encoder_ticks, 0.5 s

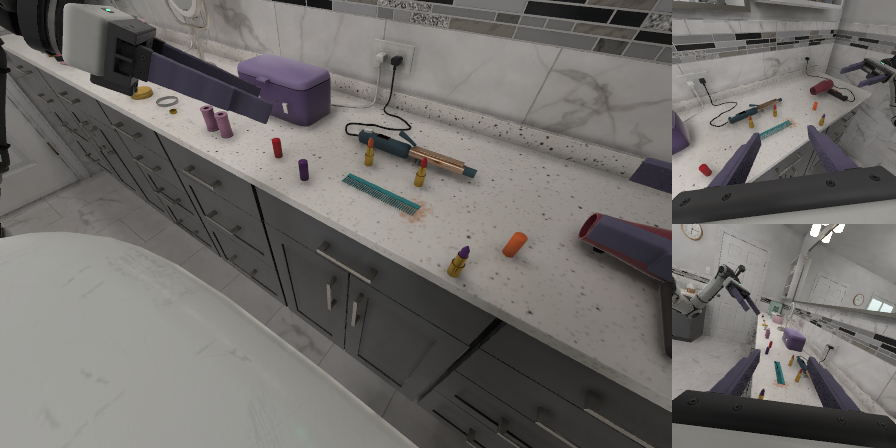R joints 29 20 2 119 -86 80 -39, 445 -66 223, 24 97 -9, 96 -22 16, 85. L joints -14 62 67 128 -68 87 1, 363 342 240, 67 -54 -51, -54 -82 17, 85. Torso joints 288. Camera 134 47 395, 55 40 -74, 59 -81 0
2376,2278,2076,3407,1073,2955,1604,85,1885,2754,2808,3504,1275,3043,2059,85,288

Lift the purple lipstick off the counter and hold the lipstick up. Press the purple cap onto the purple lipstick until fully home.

2276,2254,1978,3520,813,2873,1750,72,1816,2893,2724,3498,1110,3012,2238,72,288
